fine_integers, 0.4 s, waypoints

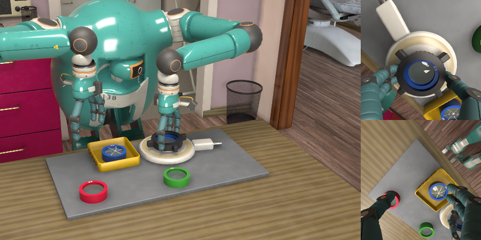R 463 -202 138, -1 0 -100, -74 67 0, 102, tips 0 -60 146, 12 59 147, -12 59 147. L 461 35 57, 0 0 -100, 74 -67 0, 83, tips 0 52 145, 12 -48 146, -12 -49 146. Base. Camera 1617 -475 719, -82 39 -43, 41 91 3
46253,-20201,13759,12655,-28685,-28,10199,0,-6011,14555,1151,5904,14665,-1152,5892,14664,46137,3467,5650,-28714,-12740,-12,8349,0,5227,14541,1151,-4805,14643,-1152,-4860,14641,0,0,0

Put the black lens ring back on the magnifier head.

46277,-20211,13745,12653,-28682,-31,10287,0,-6035,14550,1151,5943,14658,-1152,5930,14657,46171,3458,5351,-31361,-1665,-6,6871,0,1425,14034,1152,-1794,14249,-1151,-1811,14249,-13,-6,1
